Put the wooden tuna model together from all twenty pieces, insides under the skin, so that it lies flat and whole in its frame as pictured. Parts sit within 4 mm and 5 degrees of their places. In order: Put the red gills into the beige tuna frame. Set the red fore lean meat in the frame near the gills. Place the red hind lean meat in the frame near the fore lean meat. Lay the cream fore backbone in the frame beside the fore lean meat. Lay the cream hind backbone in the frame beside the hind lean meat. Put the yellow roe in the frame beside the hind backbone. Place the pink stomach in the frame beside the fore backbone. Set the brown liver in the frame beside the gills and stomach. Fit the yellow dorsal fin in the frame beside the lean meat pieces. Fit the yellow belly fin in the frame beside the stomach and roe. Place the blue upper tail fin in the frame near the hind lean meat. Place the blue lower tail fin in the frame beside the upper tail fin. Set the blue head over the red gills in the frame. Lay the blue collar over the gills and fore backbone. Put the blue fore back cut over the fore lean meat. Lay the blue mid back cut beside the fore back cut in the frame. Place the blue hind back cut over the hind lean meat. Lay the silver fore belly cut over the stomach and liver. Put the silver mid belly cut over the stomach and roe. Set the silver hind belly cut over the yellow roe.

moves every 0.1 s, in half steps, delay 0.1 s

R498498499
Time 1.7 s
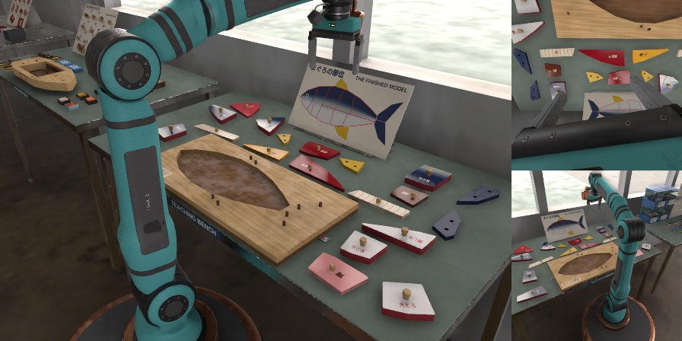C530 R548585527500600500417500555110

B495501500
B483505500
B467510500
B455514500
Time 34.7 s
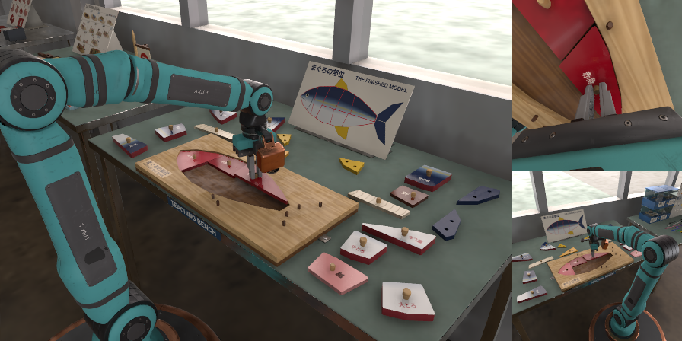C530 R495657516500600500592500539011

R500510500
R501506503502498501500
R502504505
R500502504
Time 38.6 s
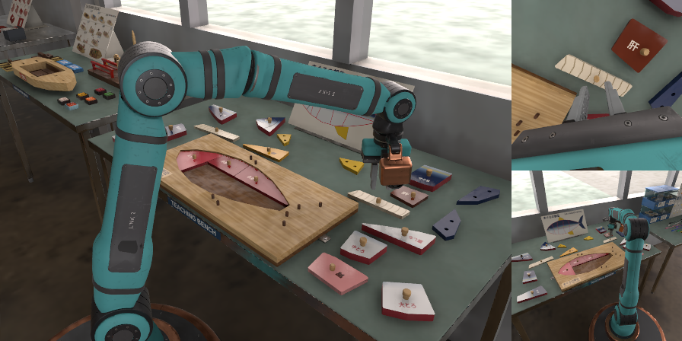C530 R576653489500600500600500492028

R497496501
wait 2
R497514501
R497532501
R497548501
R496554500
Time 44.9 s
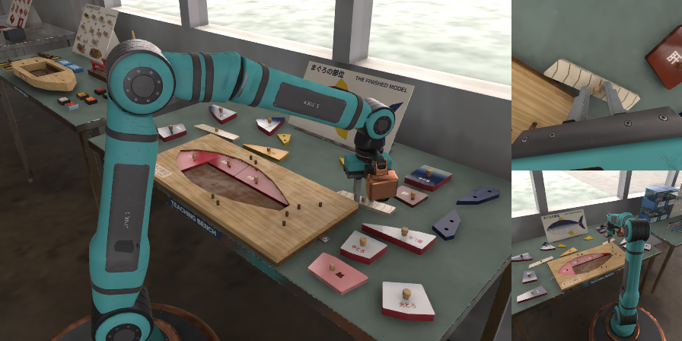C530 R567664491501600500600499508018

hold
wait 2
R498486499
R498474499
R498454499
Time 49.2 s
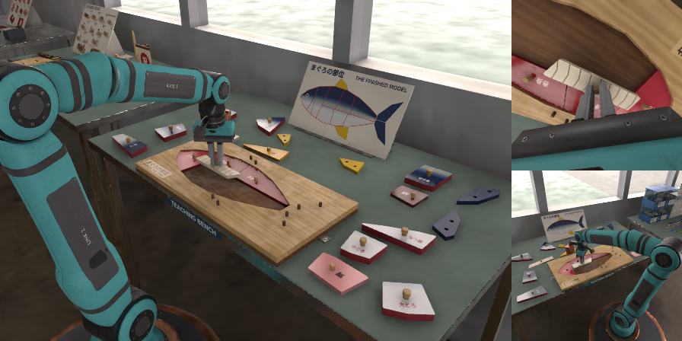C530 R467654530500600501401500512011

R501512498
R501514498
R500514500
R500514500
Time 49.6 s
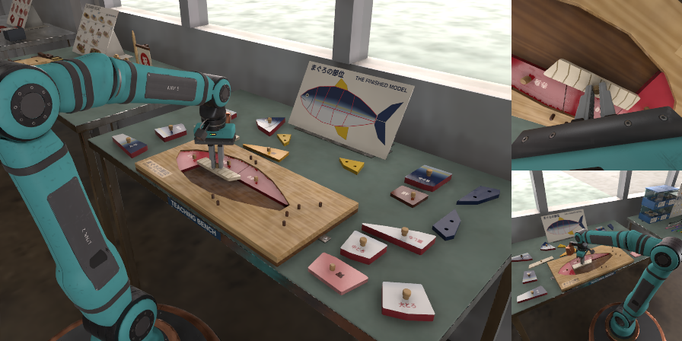C530 R467657529500600501401500512011

R498514499
R500512500
R502512501
R504510502
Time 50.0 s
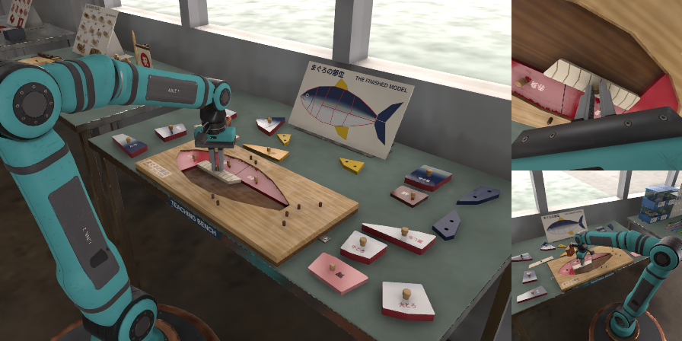C530 R467659530500600501401500512011

hold
R500504500
hold
hold
R500500500500500500517
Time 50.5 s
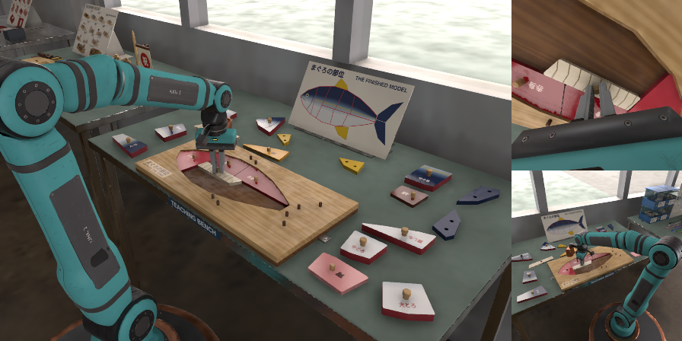C530 R468661530500600501401500512011

hold
hold
R499498497
R499494497
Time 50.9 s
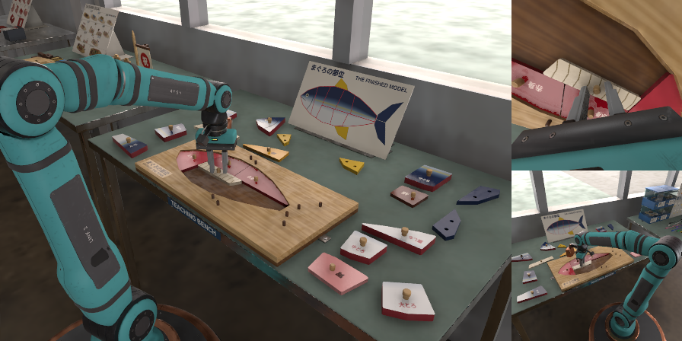C530 R468661530500600500401500512028

R499482497
R499466502
R497456512
R496454529
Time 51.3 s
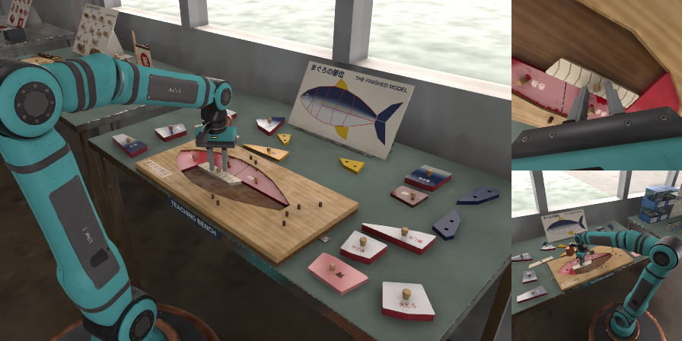C530 R468658530500600501401500512028

R493462560
R490472594500502500500
R486482627
R483490650
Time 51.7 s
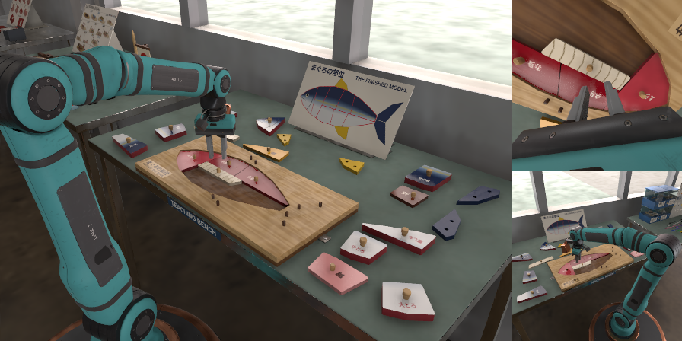C530 R467652540500600500401500512028

R482494662
R481496669
R481498669500502500500
R481498670
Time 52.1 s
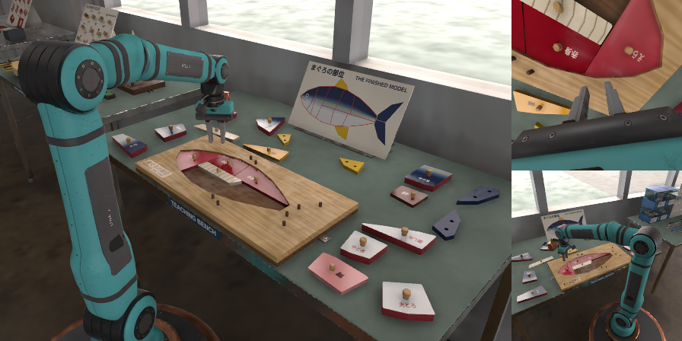C530 R464652565500600500401500512028

R481500670
R481500669502502501500
R484502657
R485502640
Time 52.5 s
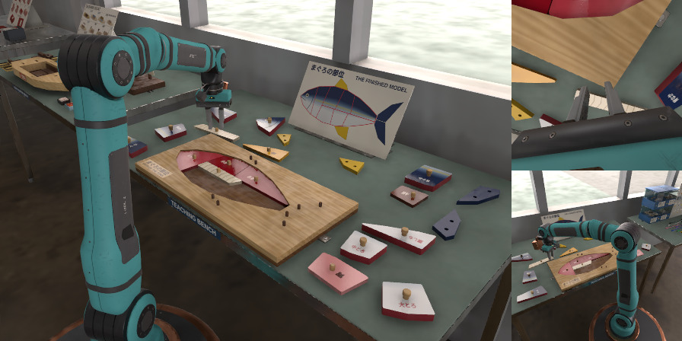C530 R461652592500600499401500514028

R489504606
R492502575
R497500542
R498498519
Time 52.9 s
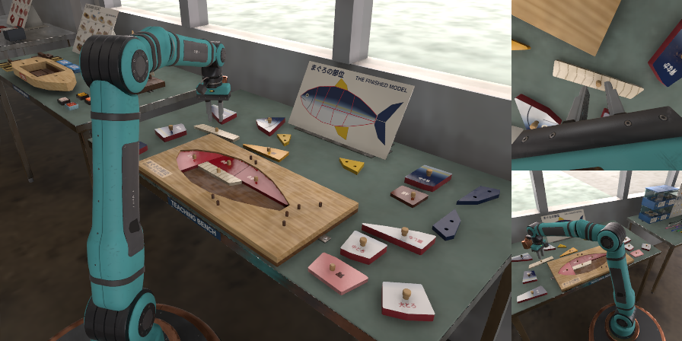C530 R460653609500600500401500514028

hold
hold
hold
R501514498
R501532498
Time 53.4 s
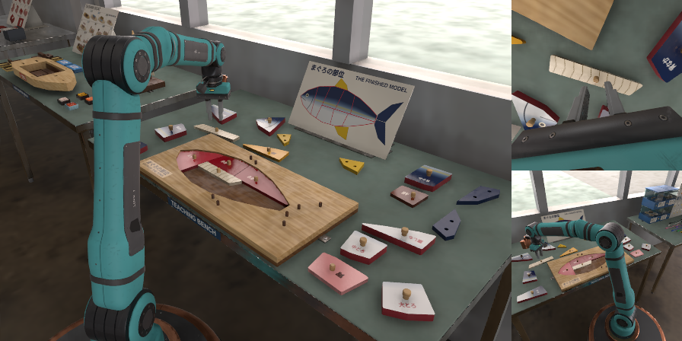C530 R460653610500600500401500514028

R502548496
R502554496
R502546496
R501534498
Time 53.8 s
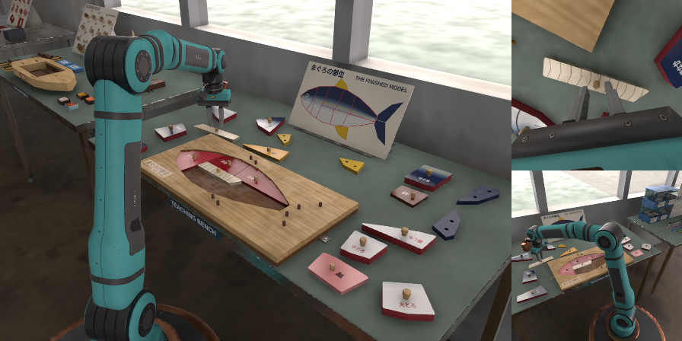C530 R460661610500600500401500514028

R499518497
hold
hold
R501498498500500500472
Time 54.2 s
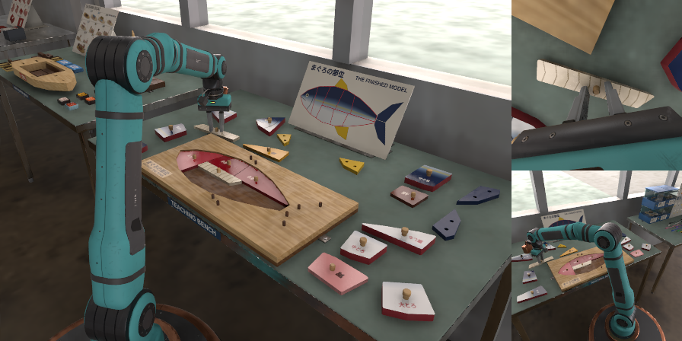C530 R460664610500600500401500514028

hold
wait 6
R502496496
hold
hold
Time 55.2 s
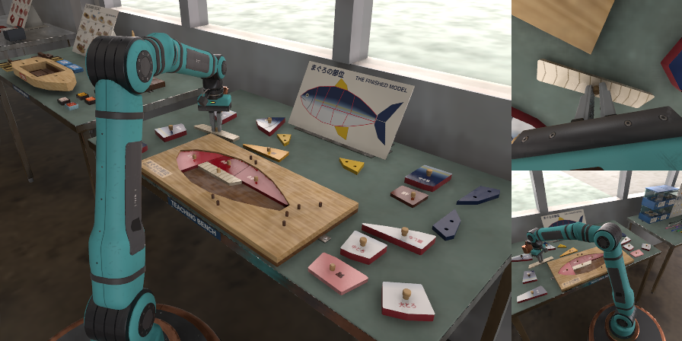C530 R460664610500600500401500514011

R501486498
R501474498
R501454498
R500438496
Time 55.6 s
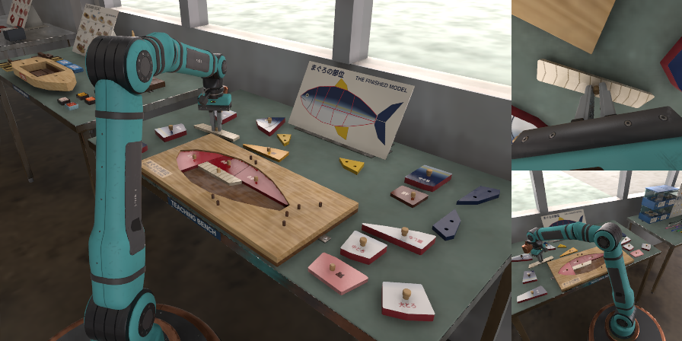C530 R460662610500600500401500514011

R505436485
R509444469
R520458439500502500500
R529468408
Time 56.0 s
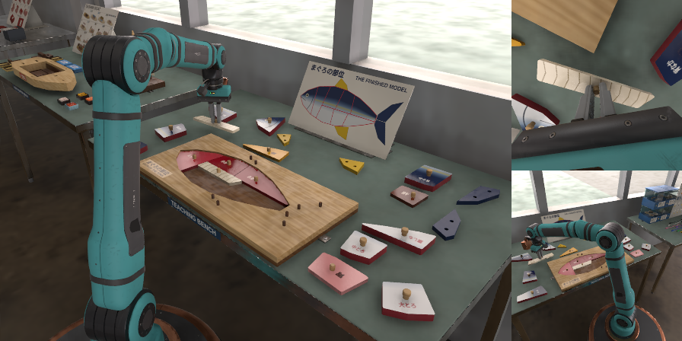C530 R460654609500600500401500514011

R540480378500504500500
R547488357500504500500
R551494343500506500500
R553496338
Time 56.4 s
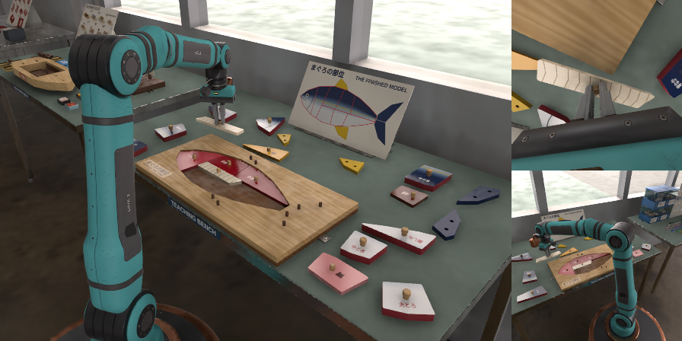C530 R466650593499600500401499516011

R554496336500504500500
R553496338498504499500
R551498337498504499500
R551498337498504499500
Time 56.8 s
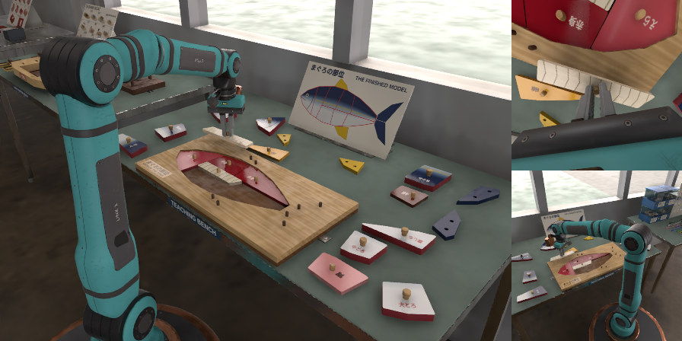C530 R474650568499600501402499518011

R552498335498506499500
R552498335
R553498338498506499500
R553498338
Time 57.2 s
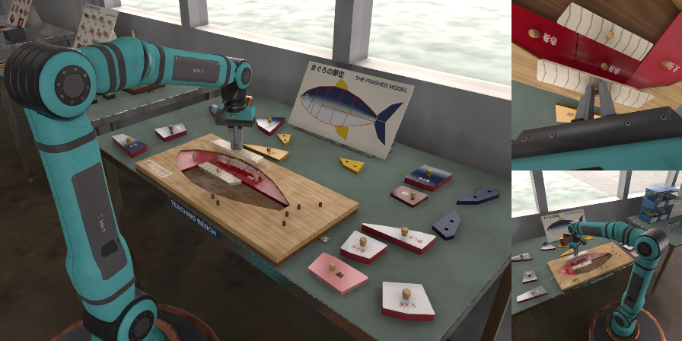C530 R482650543499600501402499521011

R553498338499504497500
R550498339499504497500
R546504348
R542510363498504499500
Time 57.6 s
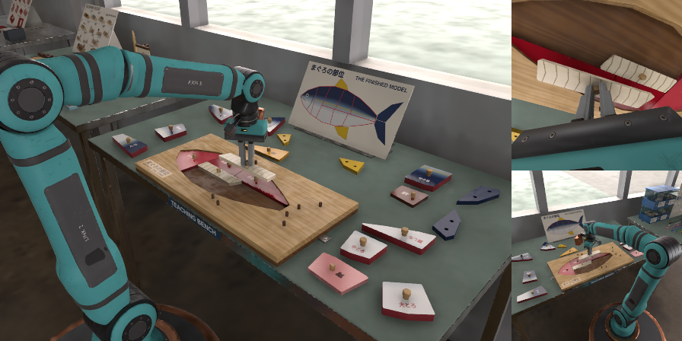C530 R491650515499600501403499523011

R533516394
R524518425
R514518458
R507516479
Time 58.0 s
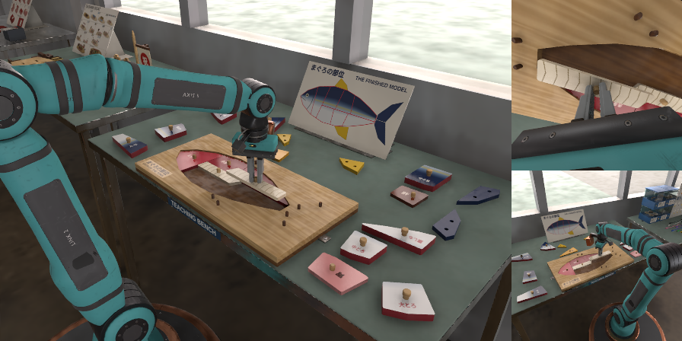C530 R496652499499600501403499525011

hold
hold
hold
hold
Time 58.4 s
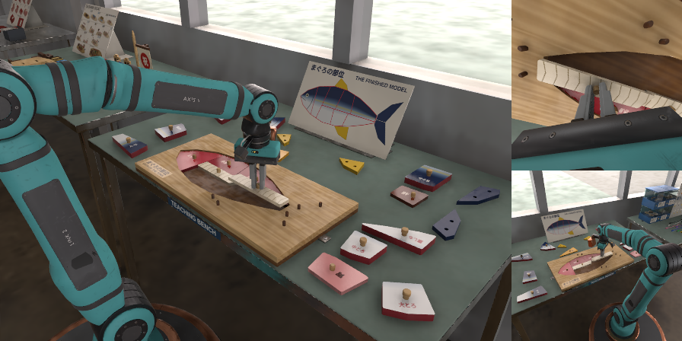C530 R497655497500600500403500524011

hold
hold
R498498499
R497498501
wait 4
R498502499
R499506497
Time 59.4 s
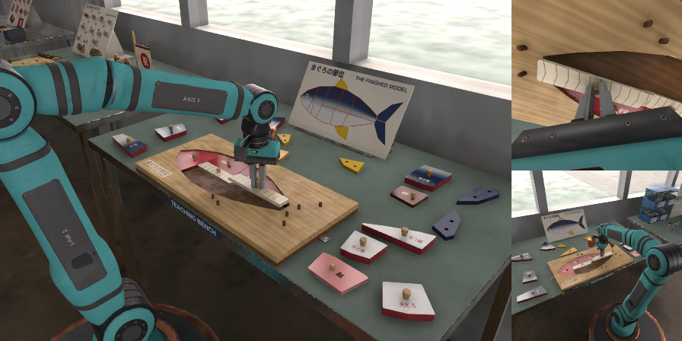C530 R497655497500600500403500524011

R499510497
R499512497
R499512497
R498512499
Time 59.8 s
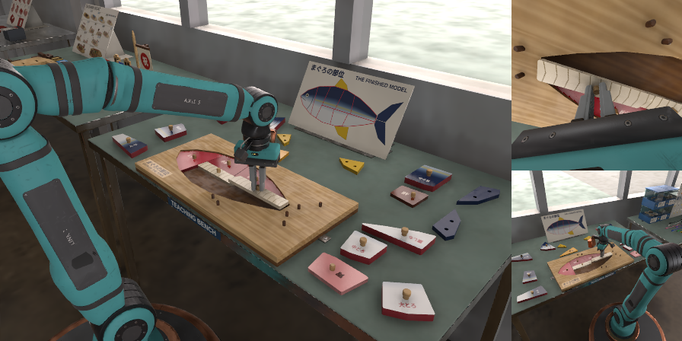C530 R497657497500600500403499524011

R498514499
R498514499
R500514500500502500500
R502510501
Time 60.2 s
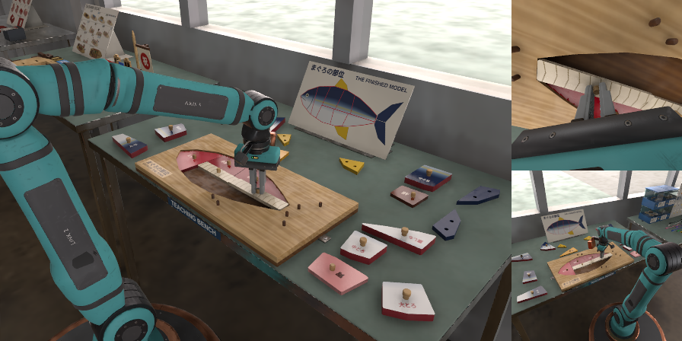C530 R497659497500600500403500524011

R504506502500504500500
R504504502
R502502501
R500502500
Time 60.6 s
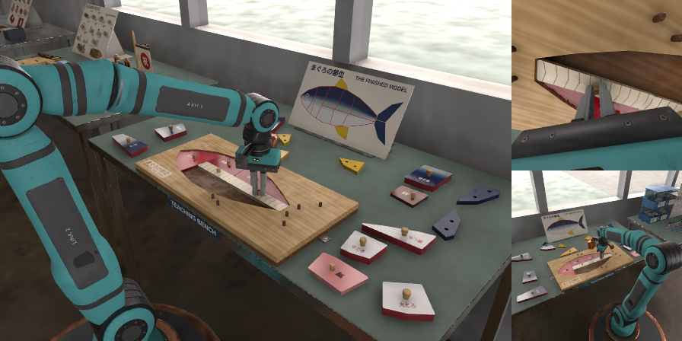C530 R497660497499600500403499526011

R500502500
hold
hold
R498500499500500500517
hold
